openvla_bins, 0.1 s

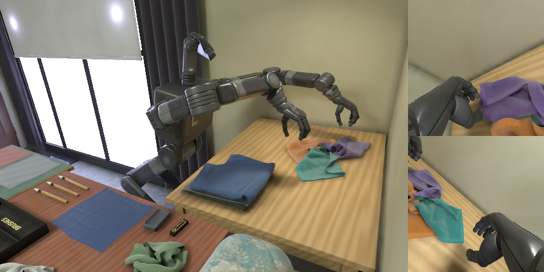R 351 -6 1089, 7 92 39, 88 12 -45, 40, tips 15 19 124, 21 74 125, 4 74 125, -13 75 122, -27 77 109. L 672 -61 1334, 9 92 39, -94 -5 33, 26, tips 15 -28 123, 21 -68 125, 4 -71 125, -13 -71 122, -28 -73 109. Base. Camera 1413, -7 -92 -40

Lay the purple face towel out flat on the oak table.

128 128 128 128 128 128 108 128 128 128 128 128 128 128 128 128 128 128 128 128 128 128 135 139 132 129 131 130 86 128 128 128 128 128 128 128 128 128 128 128 128 128 128 128 128 128 128
